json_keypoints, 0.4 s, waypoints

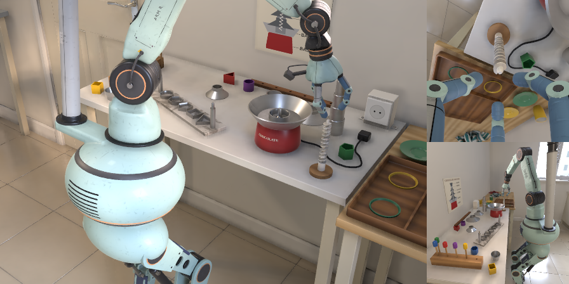R 255 -438 218, 13 -21 -97, 99 1 13, 46, tips 0 -31 147, 27 15 147, -27 15 147. Base. Camera -889 -891 828, 69 51 -52, 59 -80 0
{"arm": {"points": [239.1, -412.2, 334.4, 222.5, -438.2, 213.9, 287.6, -437.4, 222.7], "thumb": [0.0, -31.0, 146.9], "index": [26.6, 15.4, 146.5], "middle": [-26.8, 15.3, 146.6]}, "base": [0.0, 0.0, 0.000]}

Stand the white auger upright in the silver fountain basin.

{"arm": {"points": [259.4, -436.6, 280.1, 226.6, -437.5, 160.0, 293.0, -437.6, 160.2], "thumb": [0.0, -31.2, 146.9], "index": [26.5, 15.4, 146.4], "middle": [-27.2, 16.0, 146.8]}, "base": [0.1, 0.0, 0.000]}
